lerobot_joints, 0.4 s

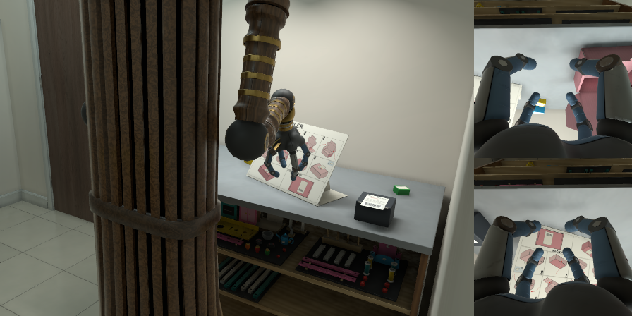R joints -8 -24 -4 125 -7 -84 -33, 428 -182 964, 31 -2 -95, 68 71 20, 71, tips 0 -46 179, 45 0 179, 0 45 179, -45 0 179. L joints -1 -25 4 126 3 -82 -48, 429 264 963, 31 0 -95, -67 71 -22, 95, tips 0 57 179, 57 0 179, 0 -57 179, -57 0 179. Torso joints 642. Base. Camera -941 -724 1447, 84 47 -29, 50 -87 4
{"right_j1.pos": -8.0, "right_j2.pos": -24.2, "right_j3.pos": -4.3, "right_j4.pos": 125.2, "right_j5.pos": -6.5, "right_j6.pos": -83.8, "right_j7.pos": -33.4, "right_grip.pos": 36, "right_thumb_x.pos": 0.0, "right_thumb_y.pos": -45.6, "right_thumb_z.pos": 179.1, "right_index_x.pos": 45.3, "right_index_y.pos": 0.1, "right_index_z.pos": 178.6, "right_middle_x.pos": 0.2, "right_middle_y.pos": 45.2, "right_middle_z.pos": 178.7, "right_ring_x.pos": -45.1, "right_ring_y.pos": 0.4, "right_ring_z.pos": 178.8, "left_j1.pos": -0.9, "left_j2.pos": -25.2, "left_j3.pos": 4.4, "left_j4.pos": 125.6, "left_j5.pos": 3.2, "left_j6.pos": -82.4, "left_j7.pos": -47.9, "left_grip.pos": 49, "left_thumb_x.pos": 0.0, "left_thumb_y.pos": 57.4, "left_thumb_z.pos": 178.7, "left_index_x.pos": 57.3, "left_index_y.pos": 0.3, "left_index_z.pos": 179.1, "left_middle_x.pos": -0.1, "left_middle_y.pos": -57.4, "left_middle_z.pos": 179.0, "left_ring_x.pos": -57.3, "left_ring_y.pos": 0.2, "left_ring_z.pos": 178.8, "t1.pos": 642.1, "forward.pos": 0.0, "left.pos": 0.0, "turn_left.pos": 0.0}

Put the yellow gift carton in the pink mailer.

{"right_j1.pos": -8.1, "right_j2.pos": -24.2, "right_j3.pos": -4.4, "right_j4.pos": 125.3, "right_j5.pos": -6.8, "right_j6.pos": -83.8, "right_j7.pos": -33.2, "right_grip.pos": 37, "right_thumb_x.pos": 0.0, "right_thumb_y.pos": -45.6, "right_thumb_z.pos": 179.2, "right_index_x.pos": 45.7, "right_index_y.pos": 0.1, "right_index_z.pos": 178.7, "right_middle_x.pos": 0.2, "right_middle_y.pos": 45.6, "right_middle_z.pos": 178.9, "right_ring_x.pos": -45.5, "right_ring_y.pos": 0.3, "right_ring_z.pos": 178.9, "left_j1.pos": -0.8, "left_j2.pos": -25.3, "left_j3.pos": 4.6, "left_j4.pos": 125.6, "left_j5.pos": 3.4, "left_j6.pos": -82.3, "left_j7.pos": -48.1, "left_grip.pos": 49, "left_thumb_x.pos": 0.0, "left_thumb_y.pos": 57.4, "left_thumb_z.pos": 178.6, "left_index_x.pos": 57.7, "left_index_y.pos": 0.3, "left_index_z.pos": 179.2, "left_middle_x.pos": -0.1, "left_middle_y.pos": -57.8, "left_middle_z.pos": 179.1, "left_ring_x.pos": -57.8, "left_ring_y.pos": 0.2, "left_ring_z.pos": 179.4, "t1.pos": 642.1, "forward.pos": 15.1, "left.pos": -53.3, "turn_left.pos": 0.0}
